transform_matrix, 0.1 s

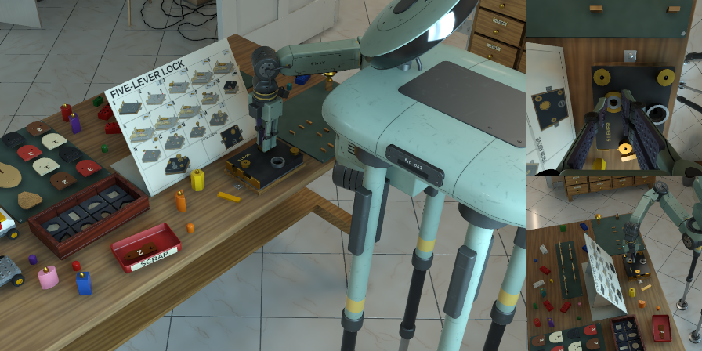R 594 -45 869, 1 0 -100, -100 -1 -1, 22. Base. Camera -488 1015 1960, 56 -54 -63, -70 -72 0
matrix: 0.005 -1.000 0.009 0.594 -1.000 -0.005 0.002 -0.045 -0.001 -0.009 -1.000 0.869; gripper: 0.022
base: 0.000 0.000 0.000

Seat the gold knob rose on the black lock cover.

matrix: 0.006 -1.000 -0.003 0.594 -1.000 -0.006 0.002 -0.045 -0.002 0.003 -1.000 0.852
